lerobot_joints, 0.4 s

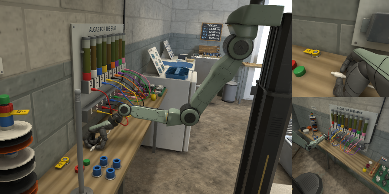R joints -8 21 74 23 -54 13, 728 205 751, 1 51 -86, 100 -1 0, 9, tips 23 35 129, 24 75 131, 8 52 89, -13 48 80. Torso joints 593. Camera 252 1183 1400, 20 -93 -31, -97 -23 5
{"j1.pos": -7.9, "j2.pos": 21.5, "j3.pos": 74.0, "j4.pos": 23.0, "j5.pos": -53.8, "j6.pos": 12.7, "grip.pos": 8, "thumb_x.pos": 22.6, "thumb_y.pos": 35.4, "thumb_z.pos": 129.0, "index_x.pos": 23.6, "index_y.pos": 75.0, "index_z.pos": 130.8, "middle_x.pos": 7.7, "middle_y.pos": 52.4, "middle_z.pos": 89.4, "ring_x.pos": -13.2, "ring_y.pos": 48.2, "ring_z.pos": 79.6, "t1.pos": 592.6}

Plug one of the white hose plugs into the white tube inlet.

{"j1.pos": -7.8, "j2.pos": 21.6, "j3.pos": 72.8, "j4.pos": 23.4, "j5.pos": -52.9, "j6.pos": 12.0, "grip.pos": 1, "thumb_x.pos": 22.0, "thumb_y.pos": 39.5, "thumb_z.pos": 128.8, "index_x.pos": 24.0, "index_y.pos": 66.9, "index_z.pos": 130.9, "middle_x.pos": 7.4, "middle_y.pos": 52.2, "middle_z.pos": 89.0, "ring_x.pos": -13.3, "ring_y.pos": 48.2, "ring_z.pos": 79.7, "t1.pos": 592.5}
